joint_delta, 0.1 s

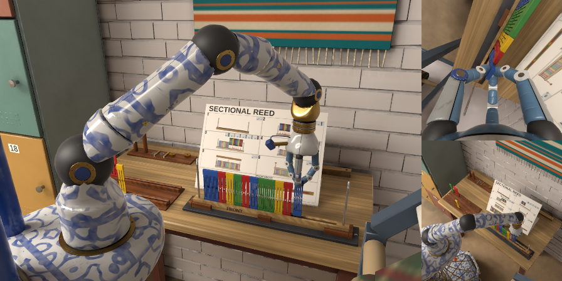R joints 35 49 23 78 -22 61 -27, 567 -204 149, -5 -1 -100, 94 33 -5, 4, tips 0 -12 146, 6 7 144, -6 7 143. Torso joints 585. Base. Camera -251 -632 664, 67 63 -39, 67 -74 -3

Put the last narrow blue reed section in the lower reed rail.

R499503498508498489503500t500519489i484488487m516488487
